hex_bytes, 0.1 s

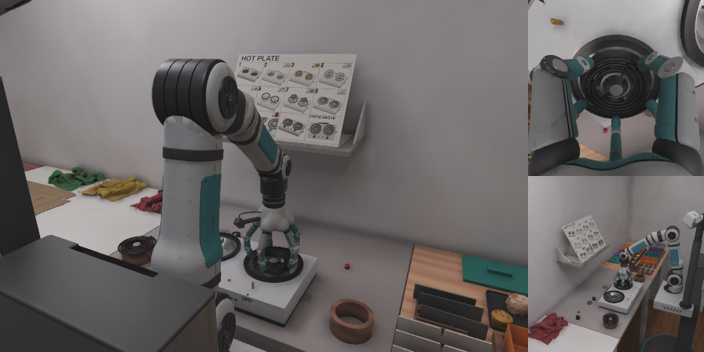R 23 519 834, 0 100 0, 46 0 89, 107, tips 0 -62 147, 58 -19 146, 36 49 146, -36 49 146, -58 -19 147. Base. Camera 609, 0 33 94, 100 1 0

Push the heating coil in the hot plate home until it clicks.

8008008008008008005CA800815800800800800800800800800800800800800800800800800
